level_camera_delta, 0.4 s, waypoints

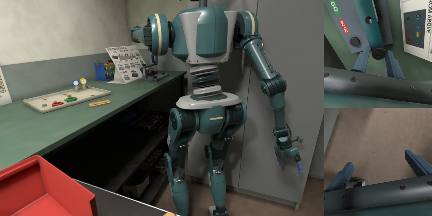R 662 687 856, 26 94 -23, 23 -29 -93, 110. L -64 154 1511, -1 100 0, -61 0 79, 34. Base. Camera 1181, -2 34 94, 100 5 0

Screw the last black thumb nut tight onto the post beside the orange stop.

R500500500 L501500500500496500484 B500500500
